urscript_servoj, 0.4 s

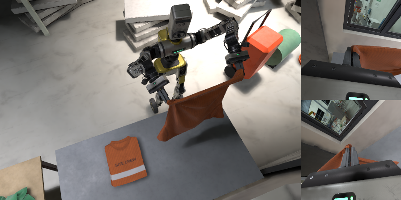R joints 120 39 -59 56 74 -75 -137, 611 -317 1531, 92 19 -34, -4 -82 -57, 4. L joints 146 20 -114 62 -82 54 -142, 611 120 1532, 93 -13 -33, -14 -99 0, 3. Torso joints 485. Base. Camera 1018 -525 2430, -44 13 -89, 35 94 -4
servoj([2.0971, 0.6777, -1.0259, 0.9730, 1.2886, -1.3014, -2.3992]) # right
rq_move(245) # right
servoj([2.5544, 0.3488, -1.9823, 1.0855, -1.4389, 0.9373, -2.4705]) # left
rq_move(249) # left
set_torso([0.485])
set_base([0.000, 0.000, 0.0000])

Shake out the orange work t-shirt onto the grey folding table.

servoj([2.0520, 0.9025, -0.9816, 1.3929, 1.3329, -1.4056, -2.1925]) # right
rq_move(255) # right
servoj([2.7016, 0.5147, -1.9851, 1.4823, -1.5332, 1.0006, -2.2315]) # left
rq_move(255) # left
set_base([0.000, 0.000, 0.0001])
